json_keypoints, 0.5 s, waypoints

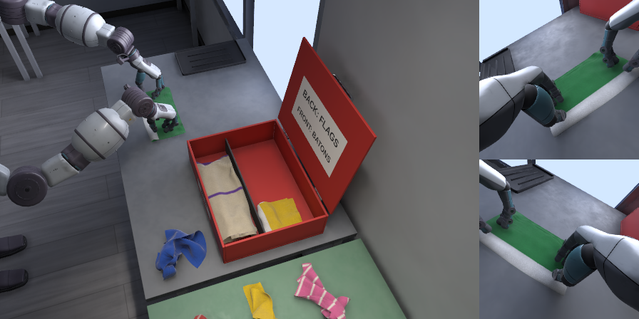R 924 -88 26, -21 17 -96, 97 17 -18, 20, tips 21 38 153, 30 78 154, 6 78 154. L 922 119 28, -22 -16 -96, -96 19 19, 20, tips 21 -38 153, 30 -78 155, 6 -78 154. Base. Camera 844 -1278 1254, 21 59 -78, 94 -33 0
{"right": {"points": [949.0, -108.7, 141.5, 904.4, -91.2, 29.7, 942.8, -84.6, 22.5], "thumb": [21.4, 38.1, 152.9], "index": [29.7, 78.5, 154.3], "middle": [5.5, 77.7, 154.0]}, "left": {"points": [948.5, 137.8, 143.2, 902.2, 122.7, 31.7, 940.8, 115.2, 23.9], "thumb": [21.2, -37.6, 153.1], "index": [29.8, -78.1, 154.6], "middle": [6.0, -78.2, 154.4]}, "base": [0.0, 0.0, 0.000]}

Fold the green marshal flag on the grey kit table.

{"right": {"points": [920.6, -117.7, 137.6, 873.5, -90.8, 28.7, 912.1, -83.5, 21.2], "thumb": [21.6, 38.1, 152.9], "index": [29.7, 78.6, 154.3], "middle": [6.5, 78.5, 154.9]}, "left": {"points": [968.1, 137.2, 141.7, 919.9, 122.6, 30.9, 958.5, 112.8, 22.9], "thumb": [21.4, -37.5, 153.1], "index": [29.8, -78.6, 154.6], "middle": [6.0, -78.7, 154.4]}, "base": [-0.2, 0.1, 0.000]}
